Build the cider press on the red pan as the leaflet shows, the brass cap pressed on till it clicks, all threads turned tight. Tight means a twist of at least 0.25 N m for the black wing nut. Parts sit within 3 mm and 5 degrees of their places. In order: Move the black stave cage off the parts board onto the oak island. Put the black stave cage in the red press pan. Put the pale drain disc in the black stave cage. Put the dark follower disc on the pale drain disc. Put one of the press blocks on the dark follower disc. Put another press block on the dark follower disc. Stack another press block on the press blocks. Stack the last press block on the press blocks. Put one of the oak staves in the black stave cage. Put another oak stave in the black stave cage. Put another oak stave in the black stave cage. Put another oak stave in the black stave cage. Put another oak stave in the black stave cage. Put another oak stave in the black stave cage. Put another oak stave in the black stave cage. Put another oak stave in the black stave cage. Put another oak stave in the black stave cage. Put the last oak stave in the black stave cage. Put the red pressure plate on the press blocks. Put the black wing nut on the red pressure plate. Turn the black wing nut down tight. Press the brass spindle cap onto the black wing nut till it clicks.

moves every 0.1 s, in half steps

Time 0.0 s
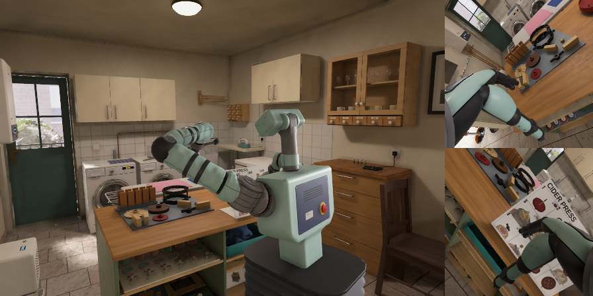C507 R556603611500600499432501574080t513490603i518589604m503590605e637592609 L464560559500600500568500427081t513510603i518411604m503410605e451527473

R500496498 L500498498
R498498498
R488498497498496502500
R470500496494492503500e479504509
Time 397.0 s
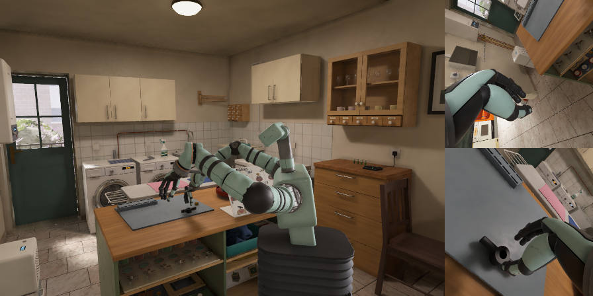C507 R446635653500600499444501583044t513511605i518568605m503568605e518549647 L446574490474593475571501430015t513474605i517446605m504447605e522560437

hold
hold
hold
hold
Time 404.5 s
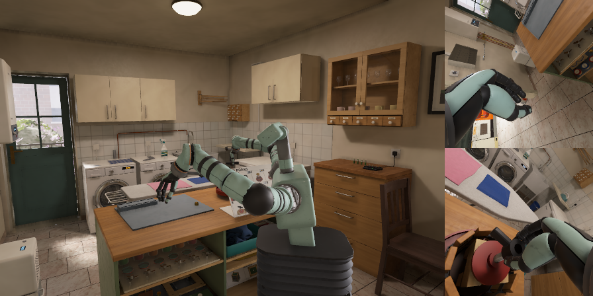C507 R518591750498600501484498599026t514520604i519558605m503559605e587557687 L445575487475594475572501430015t513474605i517446605m504447605e524560436

R504502499500494502500
R504504500500494502500
R502506500500496502500
R502506498
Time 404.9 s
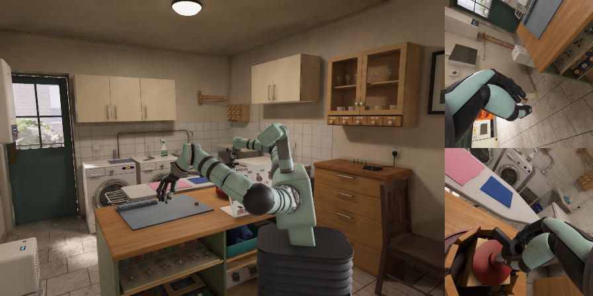C507 R518593750496600501481499598026t514520604i519558605m503559605e588558687 L445575487474594475572501430015t513474605i517446605m504447605e524560436

R502506496
R502506496
R502504498500518500500
R502494498500500500500
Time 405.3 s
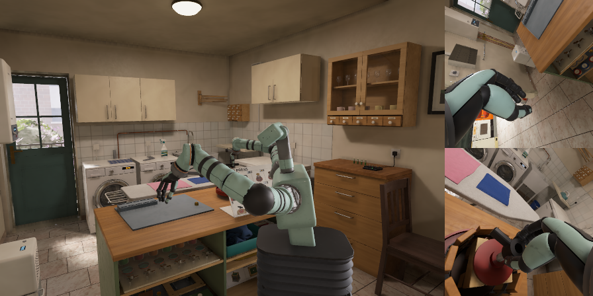C507 R518594750496600501486498599026t513520604i519559605m503559604e587558687 L445575487474594476572501430015t513474605i517446605m504447605e524560436

R502494498
hold
Rt501523493i498484495m501493498
R502496496
hold
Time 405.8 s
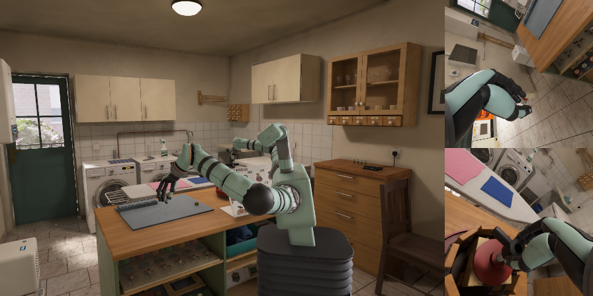C507 R518594750496600501481498598026t514520604i517559605m503559605e588558687 L445575487475594475572501430015t513474605i517446605m504447605e524560436

R504496497500510500500
R504496497500538500500
R504498497500560500500t500522493
R502498496500568500500
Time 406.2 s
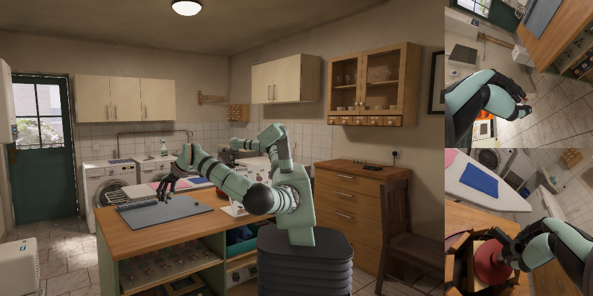C507 R518594750496600502513499599026t514520604i517559605m504559605e584557687 L445575487475594475572501430015t513474605i517446605m504447605e524560436

R502496496500558500500
R504496497500532500500
hold
hold
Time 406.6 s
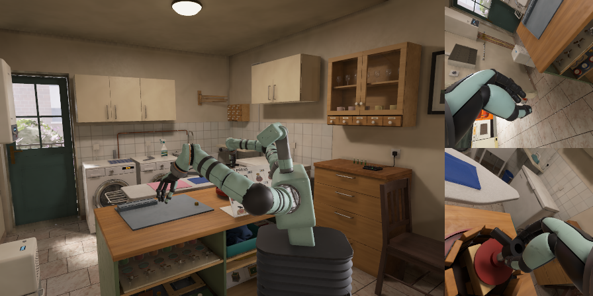C507 R518594750497600502532499595026t513520604i517559605m504559605e577555687 L445575487475594475572501430015t513474605i517446605m504447605e524559436

hold
R502494496
hold
hold
R504494497
R502494496
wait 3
R502496496t501518495i500487496m500493498
R504496497t500507499i500495499m500497499
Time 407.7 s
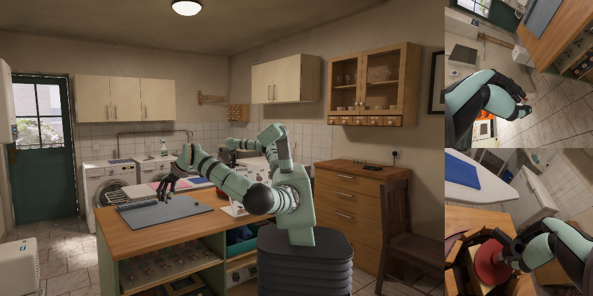C507 R518594750497600502533499595026t513520604i517559605m503559605e576555687 L445575487474594475572501430015t513474605i517446605m504447605e524559436

R506498497t500499500i500501500m500501500
Rt500499500
Rt500499500i499502500m500502500
Rt500498500i499502500m500502500
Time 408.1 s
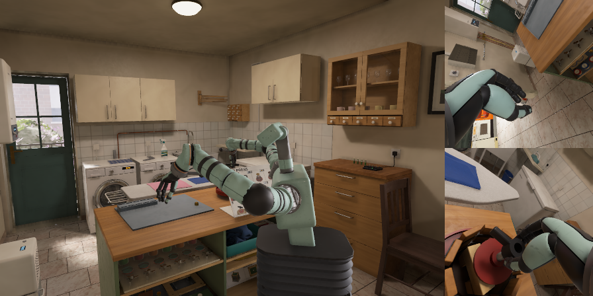C507 R518594750497600502533499595031t513518605i517562606m503561605e577555687 L445575487475594476572501430015t513474605i517446605m504447605e524560436

Rt500495500i500504500m500505500
Rt500489500i500510500m500510500
Rt500486500i501514500m500514500
Rt500487500i500513500m500513500
